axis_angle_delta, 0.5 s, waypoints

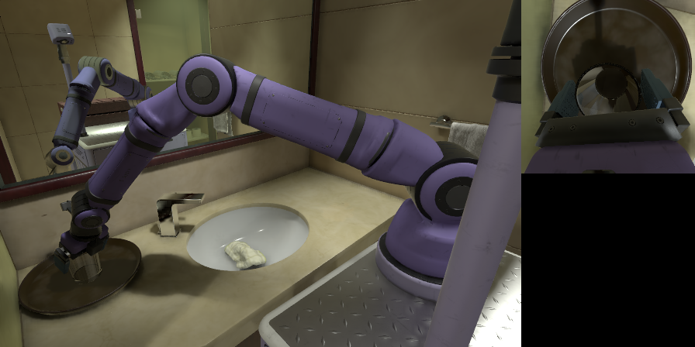R 858 490 875, 45 23 -86, 45 -89 0, 94. Camera 56 494 1367, 73 -56 -38, -61 -79 -1

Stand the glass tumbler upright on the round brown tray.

position: -2.9 -1.4 7.7
